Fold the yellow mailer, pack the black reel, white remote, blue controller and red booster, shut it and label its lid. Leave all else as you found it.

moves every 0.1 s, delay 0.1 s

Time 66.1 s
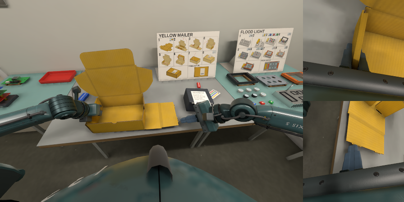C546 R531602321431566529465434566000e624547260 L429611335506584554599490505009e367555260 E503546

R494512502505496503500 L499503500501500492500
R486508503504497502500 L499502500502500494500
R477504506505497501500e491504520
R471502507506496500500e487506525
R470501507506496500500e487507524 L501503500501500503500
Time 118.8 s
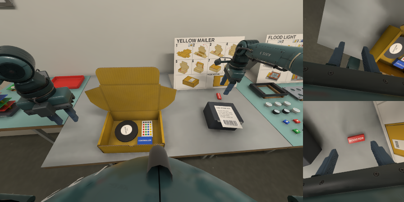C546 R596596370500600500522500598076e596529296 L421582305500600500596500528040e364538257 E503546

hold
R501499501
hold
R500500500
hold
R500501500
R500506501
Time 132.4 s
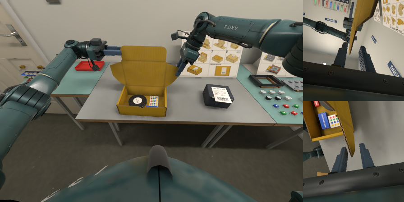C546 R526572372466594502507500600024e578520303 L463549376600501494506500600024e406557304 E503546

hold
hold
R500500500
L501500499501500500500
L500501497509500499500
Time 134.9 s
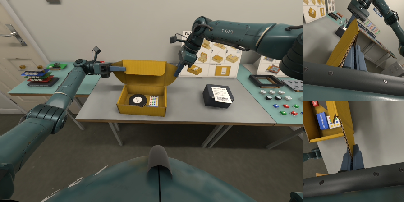C546 R525574372466594503507499600003e577521303 L464569371600501493494459409002e412572300 E503546

hold
hold
hold
L499499500
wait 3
L500497498494500500500
L499495495485500500500
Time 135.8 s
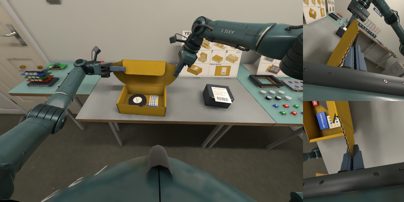C546 R525574372466594503507499600003e577521303 L464569371600501493494459409002e412572300 E503546

L499492492473500501500
L499490490462500502500
L499487490456500503500
L499486491454499503500
L499485493454499502500e486497494
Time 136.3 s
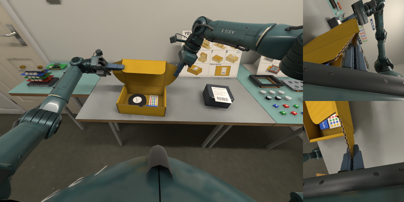C546 R525574372465594503507500600003e578521303 L464564367600501493497414448002e407574297 E503546

L499485495457500502500
L500488497466500502500
L500491498477500501518
L500496499488500500500
hold
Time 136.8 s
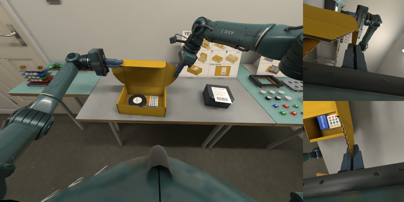C546 R525575372466594502507500600003e577521303 L464559365600500493501400504004e402572295 E503546

hold
L499501500
L494500500501496501500
L488500501502492502500
L481500502506490508500
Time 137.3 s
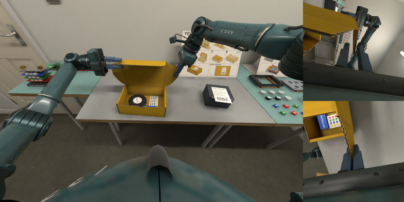C546 R525575372466594502507500600003e577521303 L463559365600500495501400507020e401572294 E503546

L478500503511491515506
L477498504517495524500
L479499505521500530508
L480499506523504533500
L482500506523506532504
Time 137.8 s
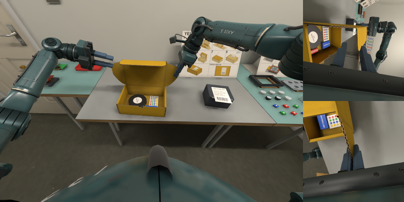C546 R525575372466594502507500600003e577521304 L452558367595531509532406485030e392565291 E503546

L485501507523513528500
L489502508522521524500
L493504509520528520500
L495504508519531518504
L495504508519533518500
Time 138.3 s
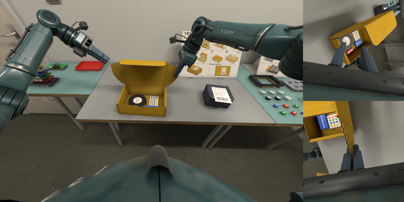C546 R525575372466594502507500600003e577521304 L445559371572570504554448434038e395551299 E503546

L495504509519533518503
L496504509519533518500
L496505509519533517500
L496504508517530516500
L496503507514526513504
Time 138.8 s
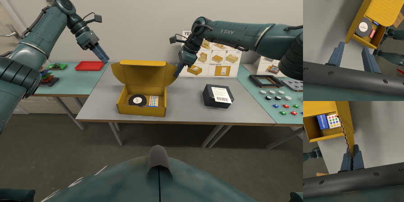C546 R525575372466594502507500600003e577521304 L442561375545589495514488402041e407539308 E503546

L497502505510517509500
Re500500499 L499501503505509505500e499495500
L500501501502503502500
L500500500
hold
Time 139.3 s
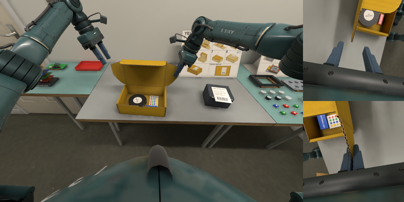C546 R525574372466594502507500600003e577521304 L441562377534594498493500400045e410535309 E503546

hold
R500500500500500500506 L502505500
L504511501500500500497
L507519502499501500500
L510525502499501500497
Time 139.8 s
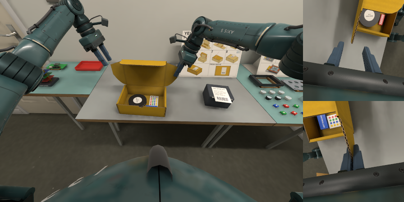C546 R525574372466594503507500600003e577521304 L442565377534594497493500400042e410536309 E503546

L511526502499501500497
L509523502499501500497
L505515502499500500497
L502508501499500500497
L501502500500500500497
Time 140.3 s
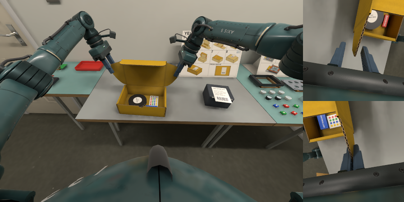C546 R525574372466594502507500600003e577520303 L446575378534594495492498400035e412542309 E503546

L501500500500500500497
L500500500500500500497
L500500500500500500497
L500500500500500500497
L500500500500500500497
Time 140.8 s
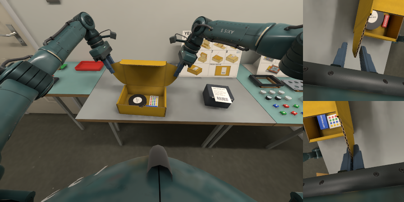C546 R525574372466594503507500600003e577521303 L446576378534594495491498400027e413542309 E503546

L500500500500500500497
L500500500500500500497
L500500500500500500497
L500500500500500500497
L500500500500500500497
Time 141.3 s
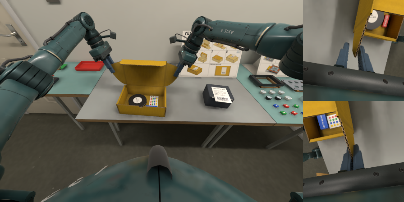C546 R525574372466594503507500600003e577521303 L446576378534594495491498400020e413542309 E503546

L500500500500500500497
L500500500500500500497
L500500500500500500497
L500500500500500500497
L500500500500500500497
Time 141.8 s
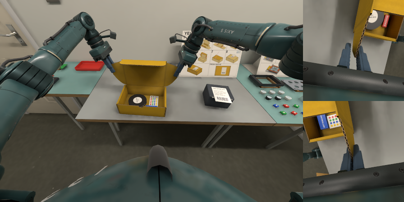C546 R525574372466594503507500600003e577521303 L446576378534594495491498400012e413542309 E503546

L500500500500500500497
hold
L500500500500500500497
hold
hold
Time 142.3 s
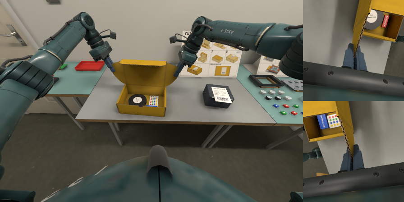C546 R525574372466594502507500600003e577521303 L446576378534594495491498400003e413542309 E503546

L500500500500499500497
R499500498500504500500 L500500498501496500500
R499500496500509500500 L500500495501491500500
R498500493500515500500 L501499492501485500506
R497500490500520500500 L501499489501479500500
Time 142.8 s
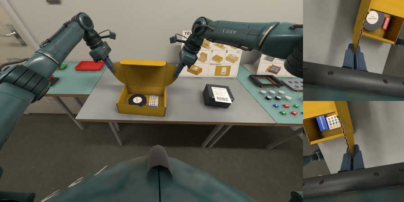C546 R525574371466594505515500599003e579520303 L446576377534594499500499400003e409544308 E503546

R496500489501524500500 L502500488501476500500
R495500488500525500500 L503500488501475500500
R494500489500525500500 L505500488500475500500e482507488
R493500490500525500500e499480493 L506500489500475500500e485504490
R492500490500525500500 L506500489500475499500
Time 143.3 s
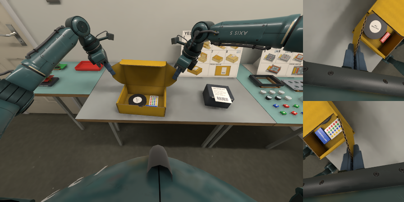C546 R523575365471594519555500583003e585513298 L448576371531594515542500409003e398550301 E503546

R491500491501525500500 L507500489501475499500
R490500491502525500500 L508500490501475499500
R490500491503525500500 L509500490502475499500
R489500492503525500500 L509501491502475499500
R488501493504525500500e481485499 L510502491503475498500
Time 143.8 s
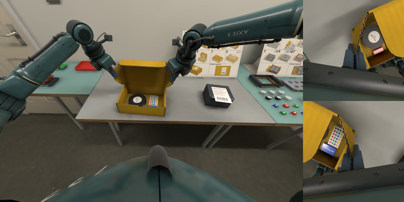C546 R519575361482593532586499551003e581502295 L451576365522593530577502437003e393553297 E503546

R488502494505524500500e481490501 L510503492504476498500
R488502494505524501500e482494503 L511503492505476498500
R487502494506524501500e479493503 L511503492505476497500
R487503494508523502500e478496504 L511504492506477496500
R487504495510522502500e479498504 L510506492509479495500
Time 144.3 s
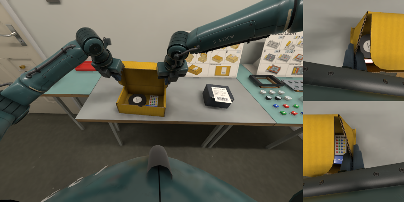C546 R513576357497590544600499509003e572496295 L456577361509589544597502476003e393556297 E503546

R488506494512519502506e478499504 L509508492511481495500
R490509492516514502500e481503506 L507512491516486495500
R492512491520509501500e482506507 L504515490520491496500
R493515490523505500500 L501518489523495497500
R494516490525502499500e477517512 L501519490524498498506
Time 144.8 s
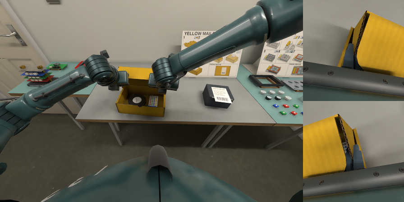C546 R509582353509575566598504482003e562497297 L459582356502573568600495502003e392563293 E503546

R495517491524501499500e480529516 L500520491523500498500
R495517492523499499500e483537518 L500519493522500499500
R495514494518499500500e489536515 L500516495517500500500
R495510495513498501500e491527510 L501511498511500500500
R496505497507498501500e493514504 L501506500
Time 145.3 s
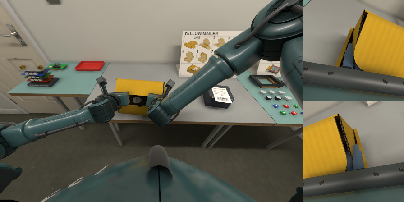C546 R508590349513544589598508481003e553510304 L460591352503543590600491501004e386573280 E503546

R496502498e496505501
R497501499500498500506e499502500
R497501499e501503501
Re501503501
hold
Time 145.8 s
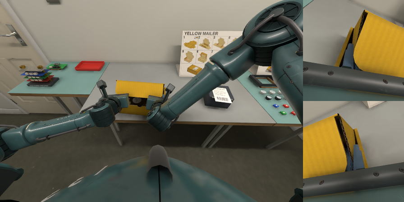C546 R508591349513541590598509482004e552514306 L460592352504540591599490500003e386574279 E503546

hold
L500501501499501502515
hold
hold
hold
L499500499500499501500
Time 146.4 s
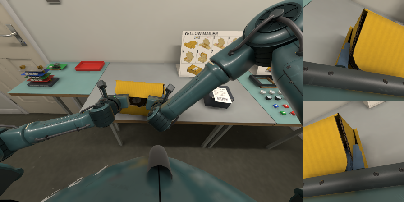C546 R508590349512541590598509482003e552514306 L460592352504541591600491499018e385574279 E503546

L497500493
L495499484500500501500
R499501500500500500500 L490497475499502501500
L484494475497505504500
L478489483495510509500
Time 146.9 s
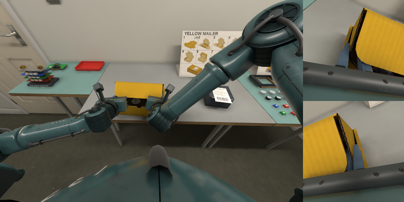C546 R508591349512541591598509483003e552514306 L457591346504541591600492499019e382573275 E503546

L476483495493516514504
L480478503490522518500
L488475507487526522506
L496473509486529524500
L501473510485531525507
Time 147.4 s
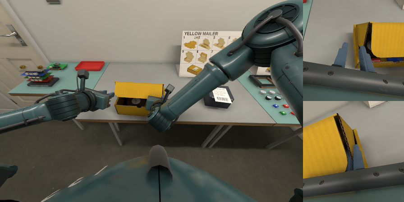C546 R508591349512541591598509483003e552514306 L447582343518557580594514468029e369553267 E503546

L503473510485532526500
L506474508485533525507e518480536
L510477507485532525500
L518483505486530524507
L529492502487528522500
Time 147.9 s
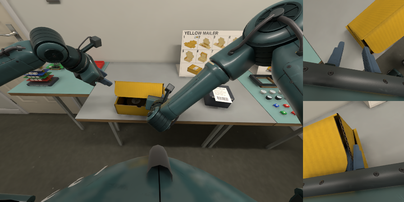C546 R508590349512541591598509483003e552513306 L449567348524584549550532420043e375541281 E503546

L538500499488526521500
L543505497489524519500
L541508497491520516500
L534512497493515512500
L524513498496510508500
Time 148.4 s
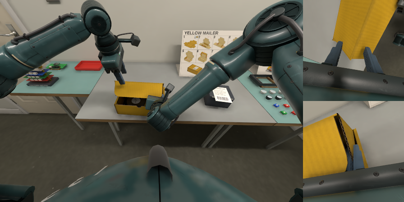C546 R507590349512541590598509483003e552513305 L468566348508597522498522402050e399535303 E503546

L514512499498505504500
L506508500
hold
hold
hold
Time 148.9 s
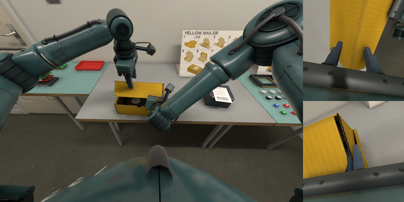C546 R508590349512541590598509483003e552513305 L475571347502599517488517402050e407536308 E503546

hold
R500501500500500500515
hold
R500500500
hold
R499499499 L500501500
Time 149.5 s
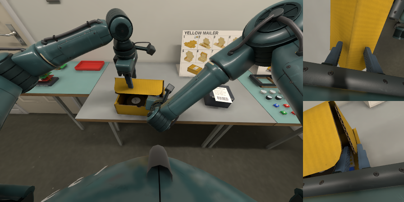C546 R508590349512541590598508483018e552514306 L475571347502599517488517402050e407535307 E503546

R500499493 L499502500
R501499485e497497500 L499504499500499500500
R504498475e498496500 L498507498501498500500
R509497469e499496499 L498510498502498500495
R520495472499499500500e512492497 L498514499507498499500
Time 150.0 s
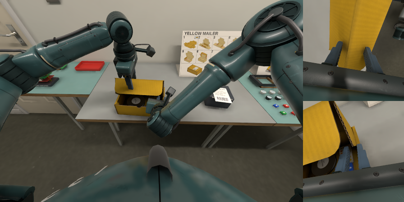C546 R508590344512541591598509483018e551513305 L475572347502598517489517402049e406536307 E503546

R531493483498496499500 L498517500512499499490
R536491498494491498500e557481488 L498521500515499499500
R535490509490485496507e578481477 L499523499514500499497
R532490517488481494500e586484466 L500524497511500499500
R528491518488480494515e578489459 L500524496508500499503
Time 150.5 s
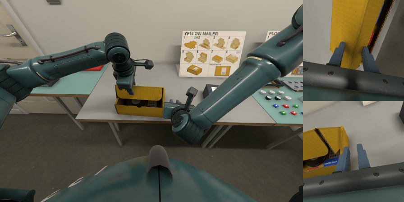C546 R523586337502548588600505495019e572506300 L474581346503593537492537407039e401541304 E503546

R520492515490485496500e555495465 L500520494503500500500
R512495510494490498503e531498477 L499517493497500501507
R504498505497495499500e513499490 L499511492490500501500
L498507490486500501510
L498507489485500501500
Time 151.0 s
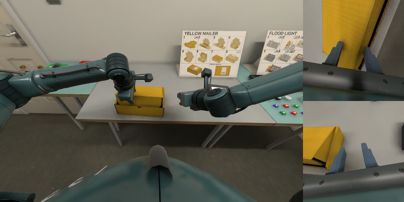C546 R532583343485560579598500519036e597503286 L474589343503592539492539408049e399545303 E503546

L498511490488501502507
R500500500 L499515491491500501500
L500518493495500501500
L500518495
L500517497499500500500
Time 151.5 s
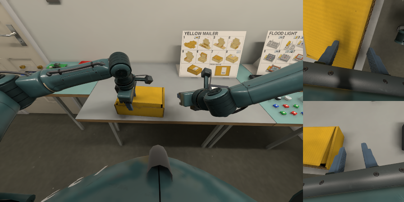C546 R532583343485560578598500519036e597503286 L473595338502598522491522403065e400547303 E503546

L500513498
L500510498
hold
hold
hold
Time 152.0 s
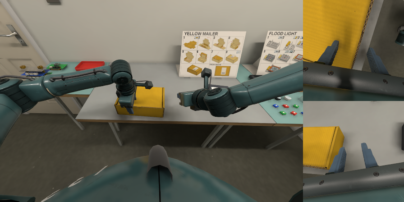C546 R532583343485560579598500519036e597503286 L473599338502597523492523403066e400550303 E503546

hold
hold
R500501501
R500501502
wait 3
R500493500e505500496 L500499499
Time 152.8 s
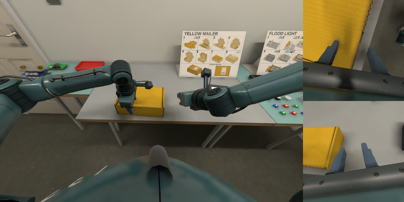C546 R532583343485560579598500519036e597504286 L473599338502597523492523403066e400550303 E503546

R500486500e510501492 L500490499
R500484500e510501491 L499478502497501500500
R500487500e508500493 L499470507
R500493500 L498474516496500500500
R500497500 L496481523494500501483
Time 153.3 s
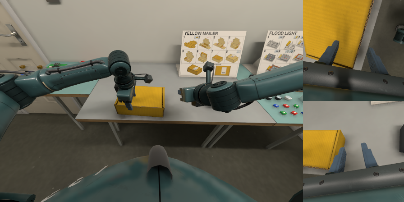C546 R532577343485560578598500519036e601503283 L473591338502598520491520402065e400546303 E503546

L495487526494500501500
L496491523495500501472
L497495516497500500500
L499497509498500500500
hold
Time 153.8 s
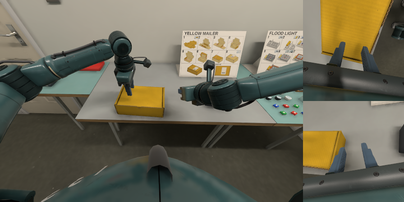C546 R532576343485560578598500519036e601503283 L471585349501599511491511401034e405542306 E503546

hold
hold
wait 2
L500501500
Le499496500
hold
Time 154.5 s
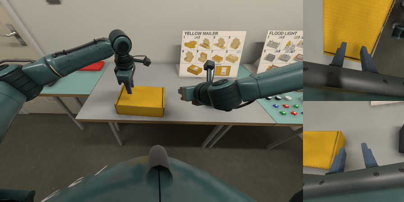C546 R532576343485560578598500519036e601503283 L471585350501599510491510401033e406542307 E503546

hold
R500500500
hold
B498504494
B495510484
B490518471
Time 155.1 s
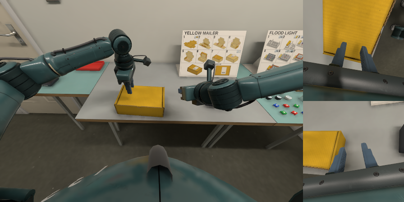C546 R532576343485560578598500519036e601503282 L471584350501599510491510401033e406541307 E503546

L499500500 B487524461
B484529452
B482533446
B480536442
B480537441
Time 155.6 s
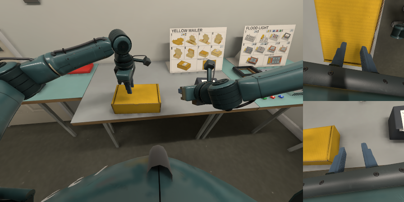C546 R532576343485560578598500519036e600503279 L471585350501599510491510401033e406541307 E503546

B481535443
B483532448
B485528455
B488522464
B491515475
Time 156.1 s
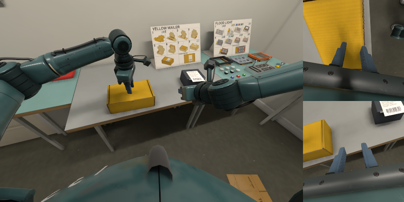C546 R532576343485560578598500519036e601503283 L471584350501599510491510401033e406541307 E503546

B495508487
hold
hold
hold
hold
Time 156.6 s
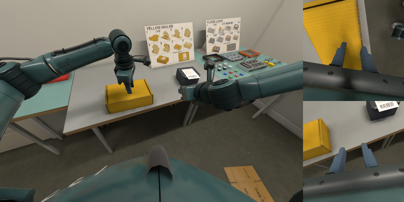C546 R532576343485560578598500519036e601503283 L471584350501599510491510401033e406541307 E503546

hold
R505502504499501505500e513512495 L494499505499497500500
R511504509497501510500e527526488 L486497510498493500500
R518509518495502518500e538540480 L475495518497488500500
R522512525494503524500e537546476 L466493524496485499487
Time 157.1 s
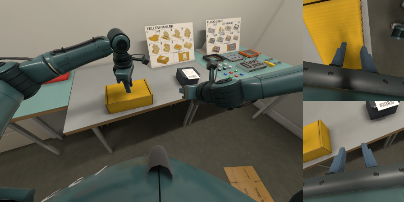C546 R534577345481561577598507518036e606508280 L468584352501600509495509401033e405540306 E503546

R525515529494503528500e533548474 L461492528495482499500
R526515530493503529500e524543478 L462492528495482499471
R527516530493503529500e515535484 L468494524496485500500
R526516530493503530500 L476496518497489500500
R525515530493504530500 L487498510499494500500
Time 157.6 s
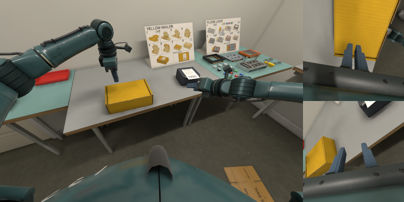C546 R546584359457554572584554509036e620530270 L450580365500600501524501403003e404538306 E503546

R525511532493504530500e484479522 L495498504500497500500
R526508532493504530500e481485526
R526507532493504530500e484507524
R525511530493504529500e488527520
R524509528494503527500e489534518
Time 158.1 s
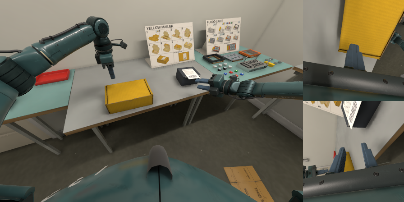C546 R560589376438534571544590496036e614528279 L446580368500600500530500405000e405537306 E503546

R518507522495503521500e491531512 Le499500500
R513504515496502515500e493525508
R506502508498501508500
L500500500
hold
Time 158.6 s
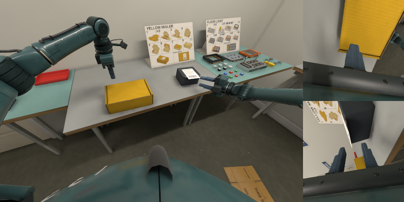C546 R569592386431518570512598487036e610541285 L446580368500600500530500405000e404537306 E503546

hold
R498499504
R495499508500501500500
R491499513
R489500516500501500496
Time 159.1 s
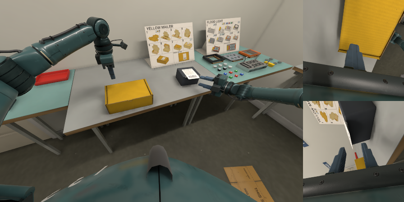C546 R568592387432517571512599487036e608542286 L446580368500600500530500405000e404537306 E503546

R487501517
R487503515
R490502511
R493502507
R497501504
